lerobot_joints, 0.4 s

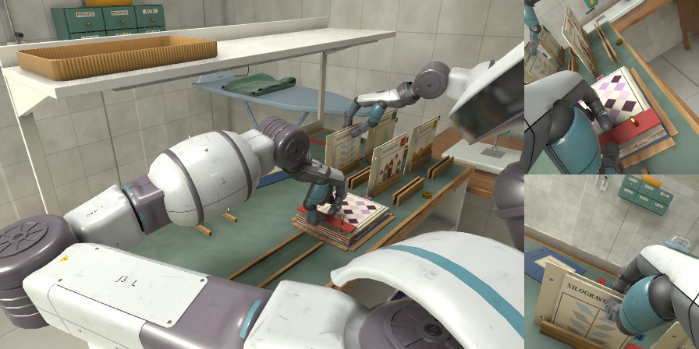R joints 136 68 -93 103 89 -41 21, 828 -299 136, 19 27 -94, 91 32 27, 0, tips 25 67 146, 29 86 155, 5 85 154. L joints 119 43 -77 124 83 -61 14, 594 -37 48, -3 -4 -100, -37 93 -3, 9, tips 24 -36 133, 27 -77 135, 9 -55 81. Torso joints 285. Base. Camera -23 404 519, 82 -37 -43, -42 -91 -2
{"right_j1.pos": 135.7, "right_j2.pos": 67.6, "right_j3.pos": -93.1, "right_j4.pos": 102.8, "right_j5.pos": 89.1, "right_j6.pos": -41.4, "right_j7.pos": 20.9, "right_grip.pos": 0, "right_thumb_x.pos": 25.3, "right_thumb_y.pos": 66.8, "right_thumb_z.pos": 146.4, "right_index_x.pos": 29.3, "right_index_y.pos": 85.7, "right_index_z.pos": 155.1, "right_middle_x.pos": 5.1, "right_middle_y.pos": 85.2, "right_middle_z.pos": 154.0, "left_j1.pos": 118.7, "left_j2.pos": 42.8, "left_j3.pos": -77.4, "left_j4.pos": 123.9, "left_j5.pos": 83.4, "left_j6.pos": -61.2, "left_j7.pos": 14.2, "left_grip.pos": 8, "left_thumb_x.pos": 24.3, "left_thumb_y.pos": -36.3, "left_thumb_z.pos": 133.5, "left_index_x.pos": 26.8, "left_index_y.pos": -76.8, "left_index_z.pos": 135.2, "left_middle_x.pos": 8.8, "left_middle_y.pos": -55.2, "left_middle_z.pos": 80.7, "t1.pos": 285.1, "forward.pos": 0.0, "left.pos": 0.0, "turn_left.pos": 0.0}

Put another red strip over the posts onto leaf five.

{"right_j1.pos": 135.8, "right_j2.pos": 67.6, "right_j3.pos": -93.1, "right_j4.pos": 102.8, "right_j5.pos": 88.8, "right_j6.pos": -41.6, "right_j7.pos": 21.1, "right_grip.pos": 0, "right_thumb_x.pos": 25.8, "right_thumb_y.pos": 76.1, "right_thumb_z.pos": 142.1, "right_index_x.pos": 29.1, "right_index_y.pos": 68.6, "right_index_z.pos": 150.3, "right_middle_x.pos": 5.7, "right_middle_y.pos": 75.1, "right_middle_z.pos": 150.2, "left_j1.pos": 117.7, "left_j2.pos": 42.9, "left_j3.pos": -77.9, "left_j4.pos": 124.1, "left_j5.pos": 81.8, "left_j6.pos": -60.6, "left_j7.pos": 14.7, "left_grip.pos": 0, "left_thumb_x.pos": 25.0, "left_thumb_y.pos": -40.2, "left_thumb_z.pos": 132.2, "left_index_x.pos": 27.3, "left_index_y.pos": -73.4, "left_index_z.pos": 133.8, "left_middle_x.pos": 8.7, "left_middle_y.pos": -54.7, "left_middle_z.pos": 81.3, "t1.pos": 285.0, "forward.pos": -0.1, "left.pos": 0.1, "turn_left.pos": 0.0}
